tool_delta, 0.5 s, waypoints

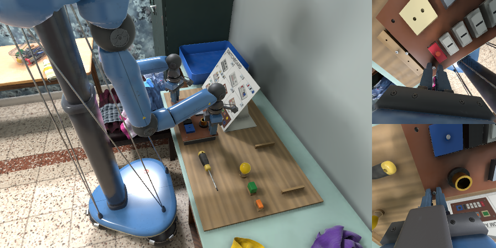R 125 816 801, 0 100 0, -18 0 98, 13. L -58 809 1029, 0 100 0, -58 0 -82, 13. Base. Camera 1681, 0 69 72, 100 0 0

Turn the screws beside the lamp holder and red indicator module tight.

R500500499500500495495 L500500507500500493494 B500500500
